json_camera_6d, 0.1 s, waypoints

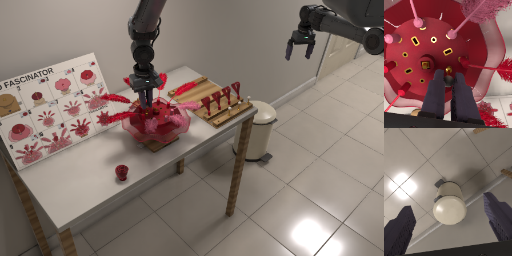R 503 -341 1628, -5 77 63, -97 10 -21, 94. L -167 -88 1248, -2 78 62, -88 27 -38, 14. Base. Camera 1703, 5 -77 -63
{"right": {"position": [0.503, -0.341, 1.628], "rotation": [0.225, 0.628, -0.745, -0.973, 0.102, -0.208], "gripper": 0.094}, "left": {"position": [-0.167, -0.088, 1.248], "rotation": [0.466, 0.556, -0.688, -0.885, 0.274, -0.378], "gripper": 0.014}, "base": [0.000, 0.000, 0.000]}

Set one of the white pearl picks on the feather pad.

{"right": {"position": [0.503, -0.340, 1.628], "rotation": [0.226, 0.627, -0.745, -0.973, 0.102, -0.208], "gripper": 0.094}, "left": {"position": [-0.167, -0.084, 1.251], "rotation": [0.466, 0.556, -0.688, -0.885, 0.272, -0.379], "gripper": 0.023}, "base": [0.000, 0.000, 0.000]}
